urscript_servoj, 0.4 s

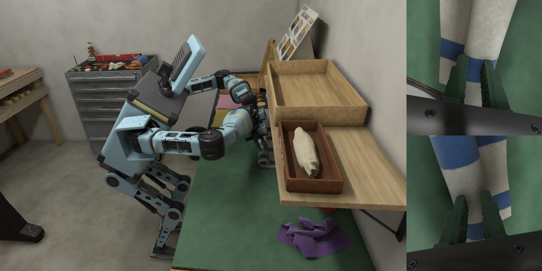R joints 132 21 -93 91 75 -83 -18, 618 -67 55, 37 -1 -93, 93 -2 37, 17. L joints 133 25 -95 93 76 -79 -22, 621 91 56, 38 0 -93, -92 5 -38, 17. Torso joints 264. Base. Camera 541 -1221 833, -16 84 -52, 99 13 -8
servoj([2.2971, 0.3608, -1.6251, 1.5814, 1.3082, -1.4403, -0.3063]) # right
rq_move(215) # right
servoj([2.3219, 0.4366, -1.6600, 1.6306, 1.3212, -1.3854, -0.3894]) # left
rq_move(215) # left
set_torso([0.264])
set_base([0.000, 0.000, 0.0000])

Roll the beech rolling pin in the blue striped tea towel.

servoj([2.2956, 0.3269, -1.6252, 1.4706, 1.3186, -1.4220, -0.3809]) # right
servoj([2.3135, 0.3976, -1.6531, 1.5161, 1.3331, -1.3700, -0.4648]) # left
set_torso([0.265])
set_base([0.000, 0.000, -0.0001])
